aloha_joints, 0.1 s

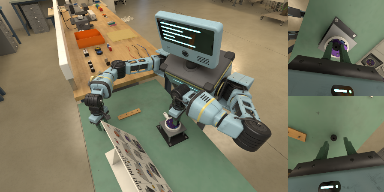R joints 130 27 -96 61 -83 91 -75, 656 -231 59, 0 1 -100, 95 32 1, 48. L joints 136 31 -85 124 107 -94 7, 373 94 114, -1 1 -100, 100 6 0, 24. Torso joints 337. Base. Camera 860 370 809, -50 -54 -68, -70 71 -5
[2.374, 0.547, -1.480, 2.167, 1.875, -1.638, 0.129, 0.21, 2.262, 0.477, -1.675, 1.069, -1.441, 1.583, -1.314, 0.44, 0.337, 0.000, 0.000, 0.000]

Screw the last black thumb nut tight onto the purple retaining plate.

[2.335, 0.541, -1.439, 2.164, 1.863, -1.670, -0.340, 0.12, 2.262, 0.477, -1.675, 1.069, -1.441, 1.582, -1.314, 0.44, 0.337, 0.000, 0.000, 0.000]
